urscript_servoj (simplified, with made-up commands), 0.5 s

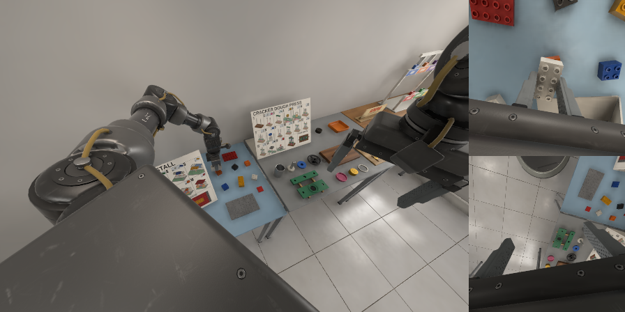R joints 156 3 -128 118 -29 45 -152, 382 -50 551, 0 0 -100, 0 100 0, 110. L joints 74 51 -121 80 -45 -3 -96, 468 471 64, 1 0 -100, -60 -80 -1, 30. Torso joints 833. Base. Camera 110 48 805, 50 40 -77, 62 -78 0
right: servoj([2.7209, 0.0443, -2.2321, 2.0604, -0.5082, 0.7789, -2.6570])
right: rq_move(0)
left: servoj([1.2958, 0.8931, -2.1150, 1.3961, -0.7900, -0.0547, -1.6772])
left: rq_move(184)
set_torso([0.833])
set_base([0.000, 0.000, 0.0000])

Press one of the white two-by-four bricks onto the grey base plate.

right: servoj([2.7201, 0.0438, -2.2327, 2.0595, -0.5083, 0.7784, -2.6578])
left: servoj([1.2340, 0.8084, -2.0461, 1.7210, -0.8748, -0.3339, -1.2945])
left: rq_move(217)
set_base([0.000, 0.000, 0.0005])
